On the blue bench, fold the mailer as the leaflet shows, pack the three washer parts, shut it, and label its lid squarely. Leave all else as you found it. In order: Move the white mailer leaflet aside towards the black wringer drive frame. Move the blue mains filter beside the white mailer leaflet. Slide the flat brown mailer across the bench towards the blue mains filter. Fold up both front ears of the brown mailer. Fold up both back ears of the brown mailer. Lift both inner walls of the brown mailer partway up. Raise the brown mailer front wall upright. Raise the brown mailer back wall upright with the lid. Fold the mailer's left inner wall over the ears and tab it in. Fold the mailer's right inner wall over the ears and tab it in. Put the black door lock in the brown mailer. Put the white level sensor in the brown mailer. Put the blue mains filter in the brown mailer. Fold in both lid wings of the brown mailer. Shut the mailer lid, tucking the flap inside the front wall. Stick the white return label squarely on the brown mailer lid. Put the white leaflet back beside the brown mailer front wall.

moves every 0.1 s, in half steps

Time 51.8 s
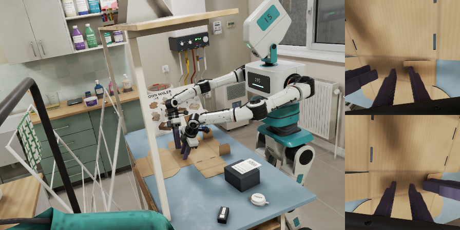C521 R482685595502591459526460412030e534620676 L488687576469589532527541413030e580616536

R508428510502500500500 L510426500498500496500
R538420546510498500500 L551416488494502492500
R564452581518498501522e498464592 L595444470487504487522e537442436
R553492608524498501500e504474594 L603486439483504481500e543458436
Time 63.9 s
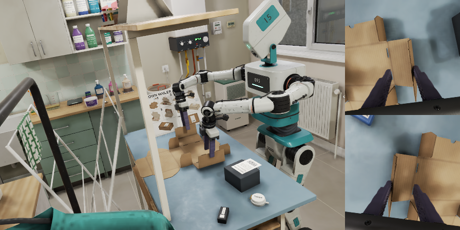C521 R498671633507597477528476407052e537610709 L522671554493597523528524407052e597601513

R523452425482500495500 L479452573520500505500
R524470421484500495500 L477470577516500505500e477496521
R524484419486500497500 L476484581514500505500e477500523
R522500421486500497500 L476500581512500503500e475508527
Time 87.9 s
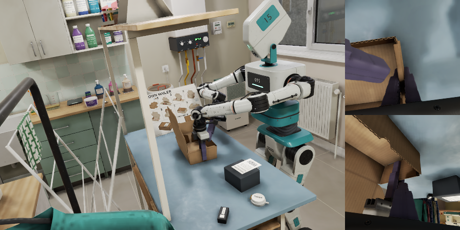C521 R525664573462565434587500451000e536630689 L515688565500600500525500403009e581606533

R480468589522484497540e495436574
R468478598536472494540e497420570
R462488598546462492540
R454494594552458490540
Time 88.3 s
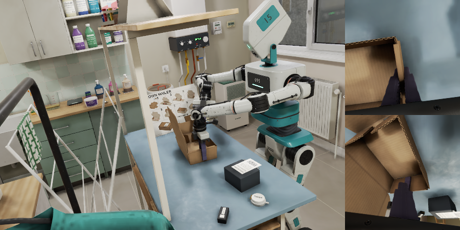C521 R517659594479583449596508472003e535615703 L515688565500600500525500403009e581606533

R450500590556454489540
R448504588556454491540
R446510587554456492540
R449528578550458492532
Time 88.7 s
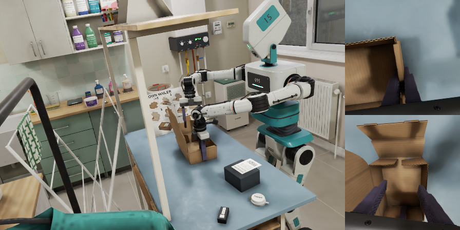C521 R506660613497598481599504509084e534606697 L515688565500600500525500403009e581606533

R459546564546464494500
R474554539530478497500
R487554517514490499500
R494546506e498514492
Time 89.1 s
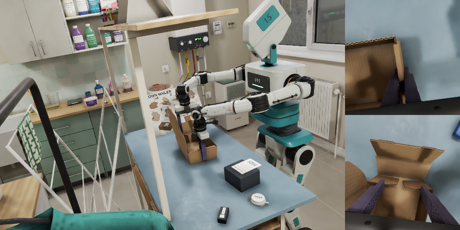C521 R501672621502600500597498525086e533608689 L515688565500600500525500403009e581606533

R498536500502500502484e500508498
R500530500
R502530500
R504532504
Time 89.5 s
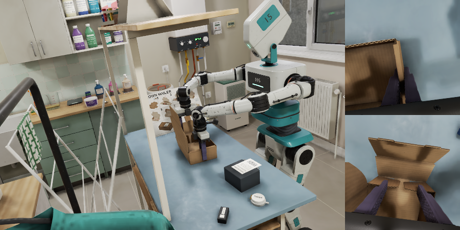C521 R501674620500600499597500524071e533608689 L515688565500600500525500403009e581606533

L498504500498500500495
L498502498490500496495
L500502494482500495495
L500502496484500497495
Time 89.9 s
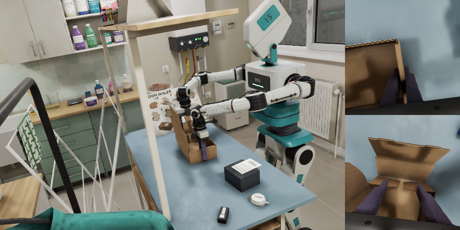C521 R501674620500600499597500524071e533609689 L516688564502600492525492403013e580606536

L498504498492500498494
L498514498496500498493
L498522498496500498493
L498522498
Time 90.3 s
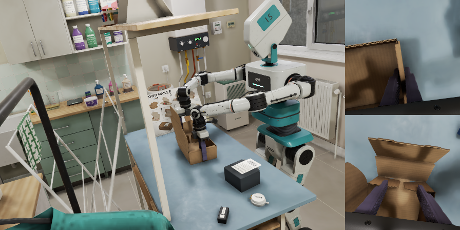C521 R501674620500600499597500525071e532609689 L516688564502600493525493403012e580606536

hold
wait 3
R504532502502500496486
R504534502
hold
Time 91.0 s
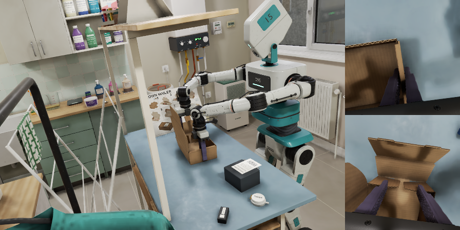C521 R501674620500600499597500524070e533609689 L516688564502600493525493403012e580606536

R504534504504500498500
hold
R500530502
R498514502
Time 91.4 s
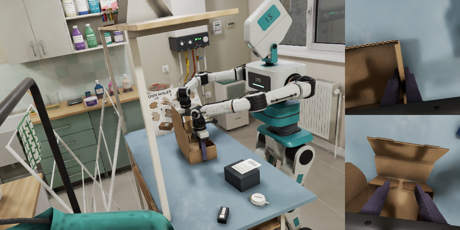C521 R501674620500600500597500525060e532609688 L516688564502600493525493403012e580606536

R496494500
R502468496
R508448492
R506466494
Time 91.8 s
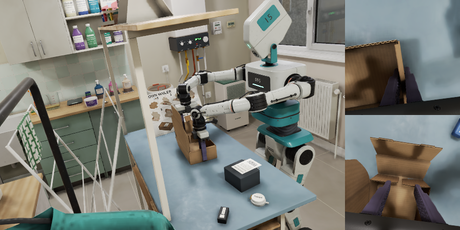C521 R503667619501600500597499525056e532605687 L516688564502600493525493403012e580606536

R500492498
hold
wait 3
R498504500
hold
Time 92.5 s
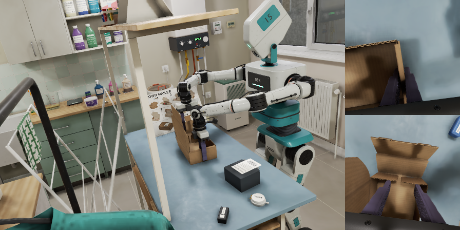C521 R503666619501600501597499525056e532605687 L516688564502600494525493403012e580606536

hold
hold
R519486473482516503500
R543472442462532506460e504500550
R556476415452540508460
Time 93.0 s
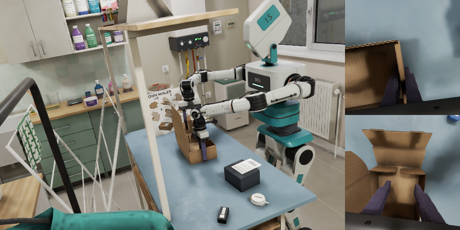C521 R508663613497599487599504512056e533606693 L516688564502600494525493403012e580606536

R559490393446544508460
R559504383444546507460
R553512382442546507479
R538524376444544509500
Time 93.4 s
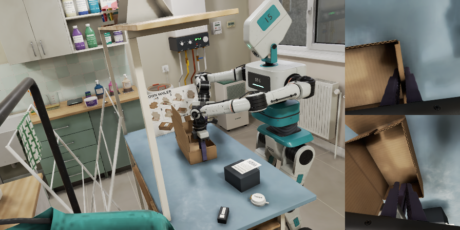C521 R521662589480585452596509475016e534613696 L516688564502600494525493403012e580606536

R522532377448540506500
R509528399456532504500
R503524432468522503500
R496530466484512503500e509536480
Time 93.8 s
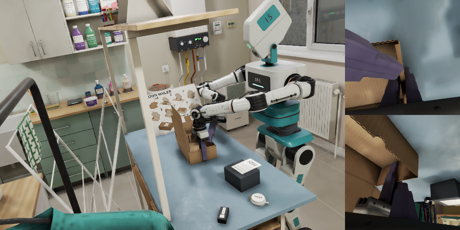C521 R525668568463566435587500451000e535629685 L516688564502600494525493403012e580606536

R496536490
R496538500
R496550504
R494562508506502498500
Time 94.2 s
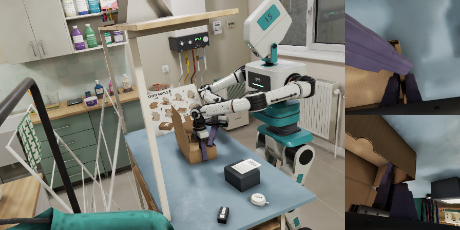C521 R526670565461561431587500450000e536632685 L516688564502600493525493403012e580606536

R494570510
R494572510
hold
hold
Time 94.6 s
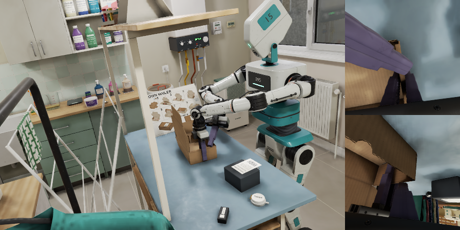C521 R526670565459558430587501450000e537634686 L516688564502600493525493403012e580606536

R492554508
R492534506513504485500
R490518508503518474500
R488504509492530464500
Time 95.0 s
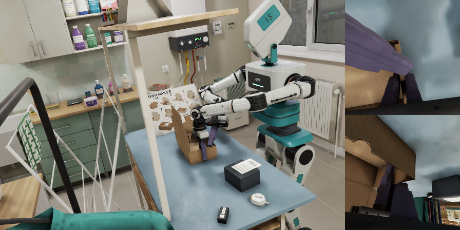C521 R525670565460562432584494446000e537634685 L516688564502600494525493403012e580606536

R488502509493522474500
R492504504500508490500
R494512502
R494520502
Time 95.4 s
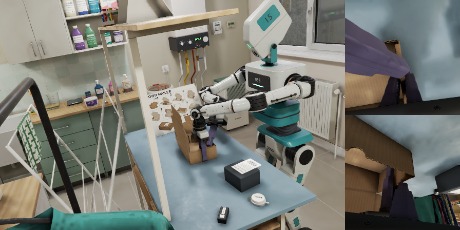C521 R525670566461564434577483438000e537635685 L516688564502600494525493403012e580606536

R494534504e502508506
R494550508e504512508
R494564510
R495576514
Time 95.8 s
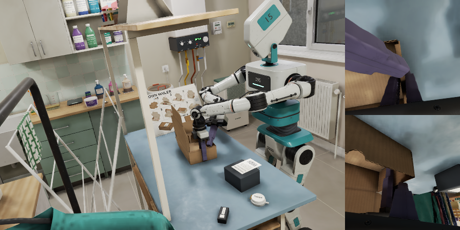C521 R525670566460559430578482440000e538637687 L516689564502600493525493403012e580607536

R495582514
R495584514
R499584514
hold
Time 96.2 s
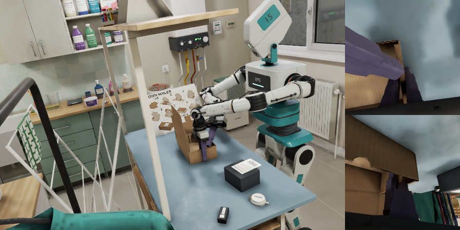C521 R523672568458558430577482439000e539638689 L516689564502600493525493403012e580607536

R506572504
hold
R506568504
R506550502
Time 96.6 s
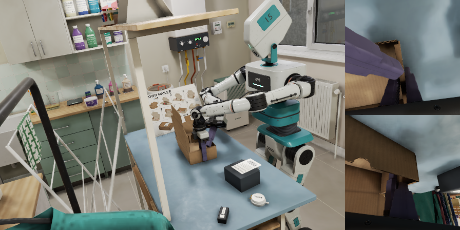C521 R523672568459558430577482439000e539639689 L516689564501600493525493403012e580607536

R504528502
R504504502
R506480508
R502460540e491466532
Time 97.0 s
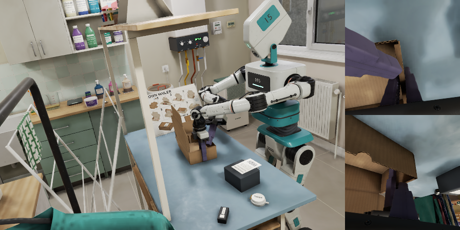C521 R524669570461564434577483438000e537635687 L515689564501600494525494403012e580606536

R486448585504502496500e494452578
R469458618509508486500e502448596
R456468630517514473516e508442594
R446478635522520465500e512442578
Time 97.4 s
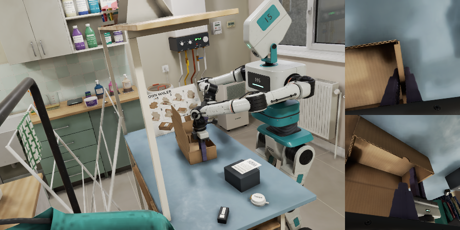C521 R517660596465574443569479430000e537624706 L515689564501600494525494403012e580606536

R438486635526524461500e513448561
R438490635528526457500
R438490637528528455500
R438490637528528457500
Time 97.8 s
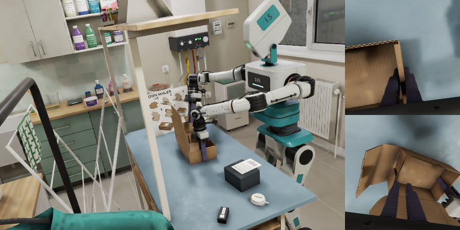C521 R504657625483592465545476414016e540615717 L515689564501600494525494403012e580606536

R440496635528526459500
R442518629526522461500 L502516498
R449542614521520467500
R469566567513512481500e500510498
